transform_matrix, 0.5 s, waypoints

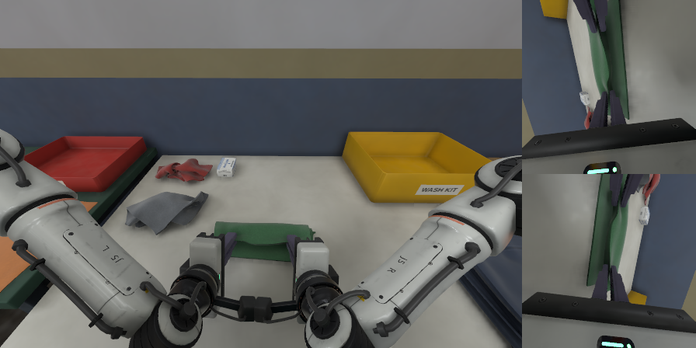R 447 -76 35, 86 5 -51, 51 -3 86, 7. L 456 75 34, 85 -13 -51, -51 2 -86, 7. Base. Head 0 36. Camera 158 0 448, 81 0 -58, 0 -100 0
right matrix: -0.025 0.509 0.861 0.447 0.999 -0.028 0.045 -0.076 0.047 0.861 -0.507 0.035; gripper: 0.007
left matrix: -0.127 -0.508 0.852 0.456 -0.991 0.025 -0.133 0.075 0.046 -0.861 -0.507 0.034; gripper: 0.007
base: 0.000 0.000 0.000
head: 0.001 0.621

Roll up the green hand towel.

right matrix: -0.022 0.561 0.828 0.446 0.999 -0.027 0.045 -0.076 0.048 0.828 -0.559 0.039; gripper: 0.018
left matrix: -0.127 -0.560 0.818 0.454 -0.990 0.027 -0.135 0.076 0.054 -0.828 -0.558 0.038; gripper: 0.022
head: 0.000 0.621
